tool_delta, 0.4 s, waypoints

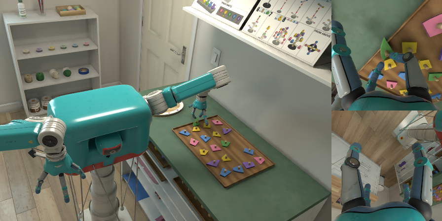R -278 772 650, 0 100 0, 87 0 49, 126, tips 0 -73 123, 72 0 123, 0 72 123, -72 0 123. L 290 1027 1444, 0 100 1, 88 0 48, 21, tips 0 17 123, 96 0 108, 0 -17 123, -96 0 109. Base. Camera 1094, 5 57 82, 100 -9 0

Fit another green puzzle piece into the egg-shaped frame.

R500500500i500500500m500500500r500500500 L499500525500500500499t500500500i500500500m500500500r500500500 B500500500
